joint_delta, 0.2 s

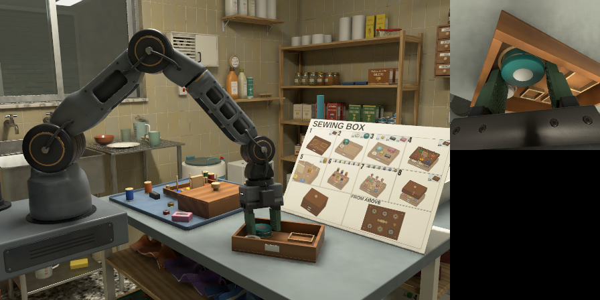R joints 37 42 99 -16 38 -91, 430 -317 32, -6 -16 -98, 92 -39 0, 53. Torso joints 540. Base. Camera -229 -947 381, 64 75 -17, 76 -65 -2

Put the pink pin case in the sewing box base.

R500493501502505497511 B500500500
